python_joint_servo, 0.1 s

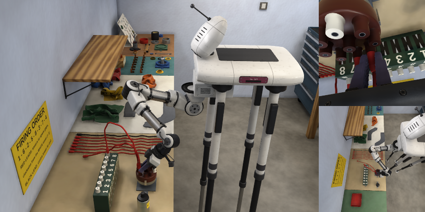R joints -11 111 -101 128 73 -98 138, 495 361 130, 64 0 -77, 0 100 0, 12. Torso joints 671. Base. Camera 344 1630 1202, 4 -87 -49, -100 -5 0
arm.servo_j([-0.187, 1.945, -1.767, 2.234, 1.281, -1.705, 2.408])
arm.gripper.move(0.012)
torso.move(0.671)
base.move(0.000, 0.000, 0.000)

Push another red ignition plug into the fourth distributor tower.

arm.servo_j([-0.181, 1.946, -1.763, 2.241, 1.283, -1.699, 2.402])
arm.gripper.move(0.022)
torso.move(0.669)
